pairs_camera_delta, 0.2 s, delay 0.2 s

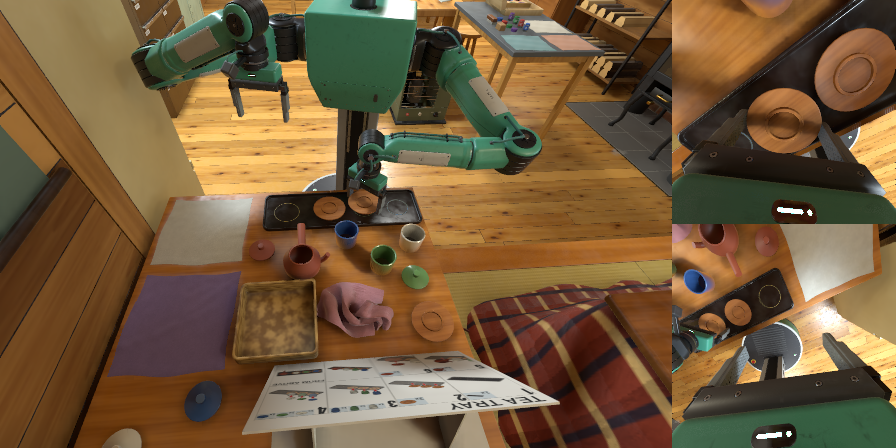R -186 -281 774, -2 65 76, -98 -15 10, 110. L 90 -72 967, -2 64 77, -77 -50 40, 102. Base. Camera 725, 2 -65 -76

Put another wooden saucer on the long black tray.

R: position x=+0 y=+0 z=+0 rotation rx=-0.1 ry=+0.0 rz=+0.0 | L: position x=+0 y=+6 z=+8 grip=-3
